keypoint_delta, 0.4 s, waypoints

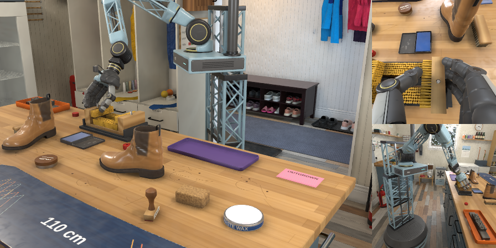R -393 433 1604, -35 77 -53, -78 8 62, 52, tips 0 -40 176, 30 27 178, 0 35 178, -30 37 178. Base. Camera 530, 0 31 95, 100 1 0

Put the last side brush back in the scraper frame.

R500501500504499498496499503t500499500i500501500m500500500r500500500 B500500500
